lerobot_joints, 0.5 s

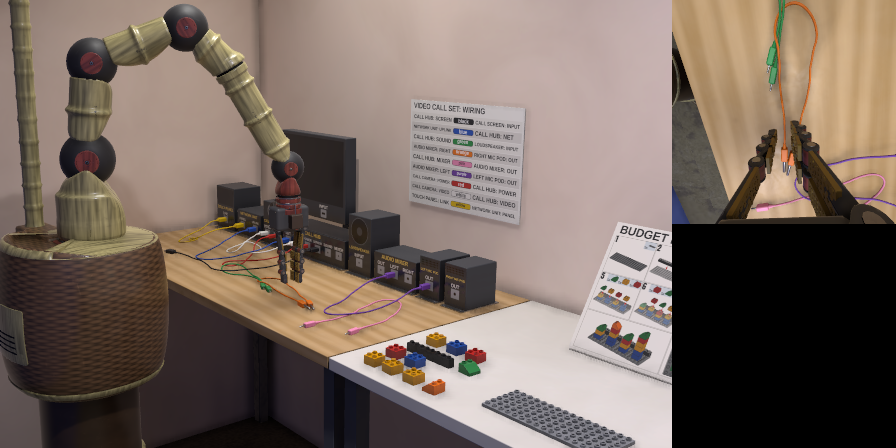R joints 28 5 53 91 -2 29 75, 455 -235 868, 0 -2 -100, 98 -20 1, 22. Torso joints 249. Base. Camera -851 -1828 1451, 66 72 -21, 74 -68 0
{"j1.pos": 28.4, "j2.pos": 5.4, "j3.pos": 53.3, "j4.pos": 91.0, "j5.pos": -2.2, "j6.pos": 29.3, "j7.pos": 74.8, "grip.pos": 17, "t1.pos": 249.4, "forward.pos": 0.0, "left.pos": 0.0, "turn_left.pos": 0.0}

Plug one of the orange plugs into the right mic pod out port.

{"j1.pos": 28.6, "j2.pos": 6.0, "j3.pos": 53.5, "j4.pos": 90.7, "j5.pos": -2.1, "j6.pos": 28.8, "j7.pos": 74.1, "grip.pos": 17, "t1.pos": 249.4, "forward.pos": 0.2, "left.pos": 0.0, "turn_left.pos": 0.0}
